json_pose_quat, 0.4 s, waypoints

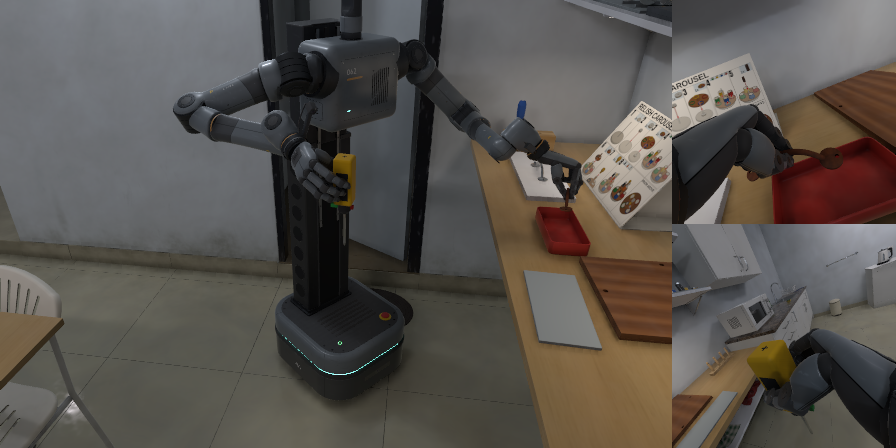R 473 -380 266, 71 51 -50, 61 -79 7, 36, tips 23 18 124, 26 71 125, 6 70 124, -14 68 121. L 672 281 106, 39 -8 -92, -69 -69 -23, 0, tips 16 -39 124, 24 -50 125, 6 -49 124, -13 -41 60. Base. Camera 1213 -1020 702, -67 56 -48, 64 77 -1
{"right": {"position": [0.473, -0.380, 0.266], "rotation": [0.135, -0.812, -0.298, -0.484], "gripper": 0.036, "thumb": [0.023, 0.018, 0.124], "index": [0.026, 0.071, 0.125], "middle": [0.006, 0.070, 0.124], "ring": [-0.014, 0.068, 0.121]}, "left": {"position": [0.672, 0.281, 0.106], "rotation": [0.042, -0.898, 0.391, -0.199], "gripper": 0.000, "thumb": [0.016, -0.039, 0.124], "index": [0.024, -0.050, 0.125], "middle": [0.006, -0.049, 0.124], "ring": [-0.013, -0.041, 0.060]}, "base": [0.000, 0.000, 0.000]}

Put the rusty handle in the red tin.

{"right": {"position": [0.472, -0.380, 0.267], "rotation": [0.135, -0.811, -0.298, -0.485], "gripper": 0.021, "thumb": [0.025, 0.049, 0.116], "index": [0.024, 0.054, 0.121], "middle": [0.006, 0.061, 0.121], "ring": [-0.014, 0.065, 0.120]}, "left": {"position": [0.704, 0.219, 0.106], "rotation": [0.050, -0.916, 0.341, -0.204], "thumb": [0.018, -0.044, 0.122], "index": [0.023, -0.045, 0.123]}}
